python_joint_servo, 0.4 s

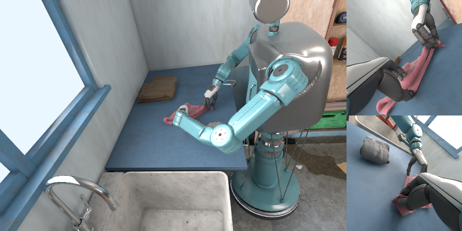R joints 29 46 -61 139 16 -70 41, 344 -91 883, 8 7 -99, 81 58 11, 1, tips 17 38 124, 21 53 126, 9 55 126. L joints 58 29 -72 81 109 -39 -62, 487 -7 877, 5 -41 -91, -12 90 -41, 40, tips 15 -20 124, 21 -74 125, 4 -75 125. Torso joints 327. Base. Camera 316 922 1634, 20 -77 -61, -98 -12 -17
right.servo_j([0.513, 0.797, -1.058, 2.423, 0.277, -1.214, 0.716])
right.gripper.move(0.001)
right.move_thumb(0.017, 0.038, 0.124)
right.move_index(0.021, 0.053, 0.126)
right.move_middle(0.009, 0.055, 0.126)
left.servo_j([1.013, 0.498, -1.255, 1.416, 1.902, -0.672, -1.078])
left.gripper.move(0.040)
left.move_thumb(0.015, -0.020, 0.124)
left.move_index(0.021, -0.074, 0.125)
left.move_middle(0.004, -0.075, 0.125)
torso.move(0.327)
base.move(0.000, 0.000, 0.000)

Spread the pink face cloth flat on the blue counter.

right.servo_j([0.515, 0.798, -1.059, 2.424, 0.280, -1.220, 0.714])
right.gripper.move(0.000)
right.move_thumb(0.021, 0.076, 0.103)
right.move_index(0.018, 0.025, 0.111)
right.move_middle(0.005, 0.039, 0.117)
left.servo_j([0.941, 0.477, -1.150, 1.335, 2.027, -0.773, -1.301])
left.gripper.move(0.028)
left.move_thumb(0.015, -0.028, 0.124)
left.move_index(0.021, -0.064, 0.125)
left.move_middle(0.004, -0.065, 0.125)
